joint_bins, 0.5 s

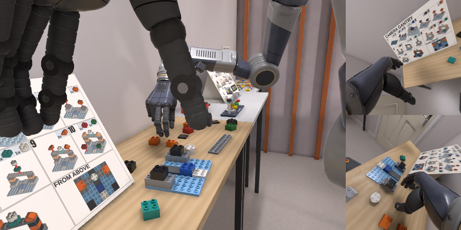R joints 56 29 -65 87 61 -88 -72, 428 -161 88, 0 -1 -100, 10 99 -1, 53, tips 15 12 124, 24 81 125, 6 80 126, -10 41 61, -21 39 55. L joints 37 14 -1 135 24 -115 -20, 349 311 260, 0 0 -100, -100 0 0, 96, tips 15 12 123, 21 -106 124, 4 -106 125, -13 -107 122, -28 -104 102. Torso joints 698. Base. Camera 276 452 296, 21 -94 -26, -98 -20 -5

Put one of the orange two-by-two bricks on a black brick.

101 172 156 42 159 136 76 145 128 129 128 128 128 128 128 128 128 128 128 129 128 127 129 128 128 128 128 128 128 128 255 128 128 128 128 128 128 128 128 128 128 128 128 128 128 128 128 128 128 128
